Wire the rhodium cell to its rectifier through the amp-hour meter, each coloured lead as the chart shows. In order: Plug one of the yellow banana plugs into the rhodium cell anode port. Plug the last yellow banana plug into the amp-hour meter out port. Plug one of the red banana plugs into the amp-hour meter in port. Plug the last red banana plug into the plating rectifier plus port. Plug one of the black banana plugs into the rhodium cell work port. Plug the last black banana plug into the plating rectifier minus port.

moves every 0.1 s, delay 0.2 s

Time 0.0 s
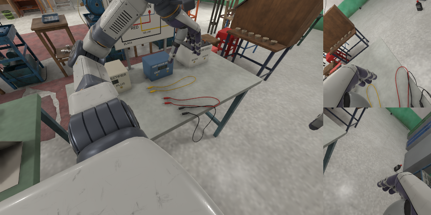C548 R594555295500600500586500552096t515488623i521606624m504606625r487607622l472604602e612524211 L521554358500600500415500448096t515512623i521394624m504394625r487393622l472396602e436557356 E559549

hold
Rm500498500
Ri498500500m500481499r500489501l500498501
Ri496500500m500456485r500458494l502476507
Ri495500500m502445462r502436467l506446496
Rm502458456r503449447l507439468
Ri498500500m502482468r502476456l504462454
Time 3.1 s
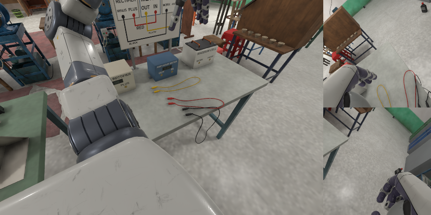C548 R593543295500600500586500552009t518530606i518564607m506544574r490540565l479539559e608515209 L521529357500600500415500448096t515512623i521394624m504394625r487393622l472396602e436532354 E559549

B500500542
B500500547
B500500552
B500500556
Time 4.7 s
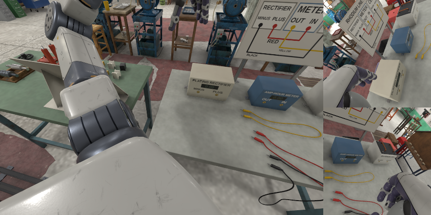C548 R593543295500600500586500552010t517529606i518565607m506544574r490540566l478539560e608515206 L521529357500600500415500448096t515512623i521394624m504394625r487393622l472396602e439532355 E559549

B500500587
B500500586
B500500585
B500500584
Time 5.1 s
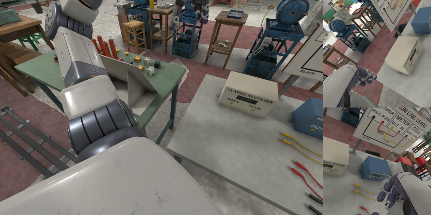C548 R593543295500600500586500552010t517529606i518565607m506544574r490540566l478539560e608515206 L521529357500600500415500448096t515512623i521394624m504394625r487393622l472396602e439532355 E559549

B500500582
B500500580
B500500576
B500500573
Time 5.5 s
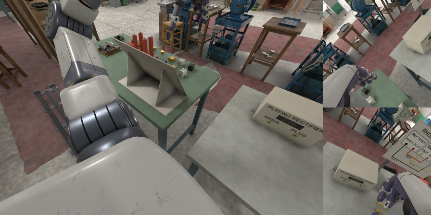C548 R593543295500600500586500552010t517529606i518565607m506544574r490540566l478539560e608515206 L521529357500600500415500448096t515512623i521394624m504394625r487393622l472396602e439532355 E559549

B500500571
B500500567
B500500563
B500500559
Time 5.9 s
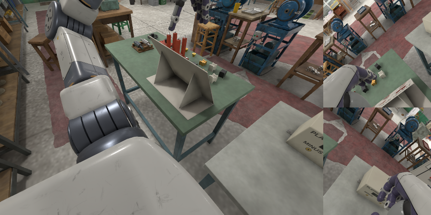C548 R593543295500600500586500552010t517529606i518565607m506544574r490540566l478539560e608515207 L521529357500600500415500448096t515512623i521394624m504394625r487393622l472396602e439532355 E559549

B500500553
B500500548
B500500544
B500500539
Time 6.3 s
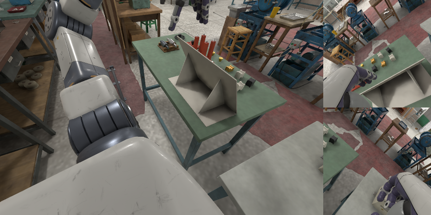C548 R593543295500600500586500552010t517529606i518565607m506544574r490540566l478539560e608515208 L521529357500600500415500448096t515512623i521394624m504394625r487393622l472396602e438532354 E559549

B500500534
B500500527
B500500521
B500500516
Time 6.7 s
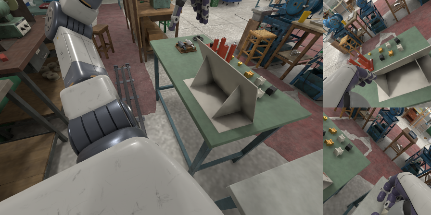C548 R593543295500600500586500552010t517529606i518565607m506544574r490540566l478539560e608515209 L521529357500600500415500448096t515512623i521394624m504394625r487393622l472396602e437532354 E559549

B500500510
hold
hold
hold
